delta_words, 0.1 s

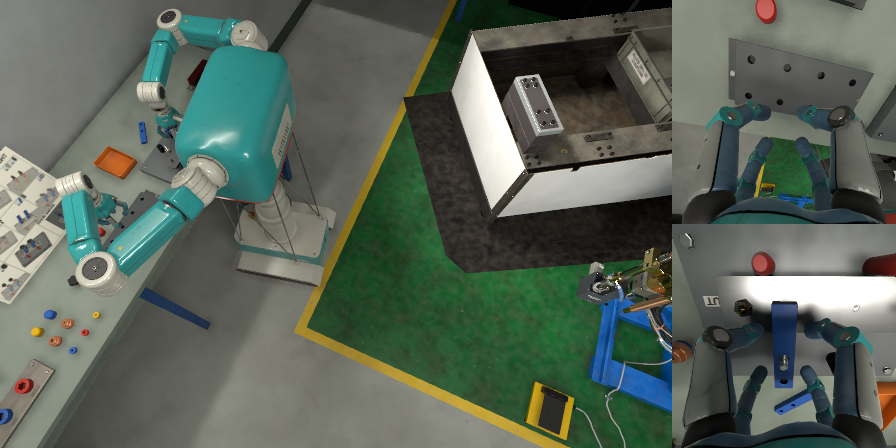R -615 1227 908, 1 100 0, -93 1 -36, 58, tips 0 -36 123, 36 0 123, 0 35 123, -36 0 123. L -727 1160 527, 0 100 1, -55 -1 83, 40, tips 0 26 123, 27 0 123, 0 -27 123, -27 0 123. Base. Camera 1298, -1 92 40, 100 1 0

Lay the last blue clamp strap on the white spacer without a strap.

R up 7t500500500i500500500m500500500r499500500 L right 0 open 1t500500500i499500500m500500500r500500500
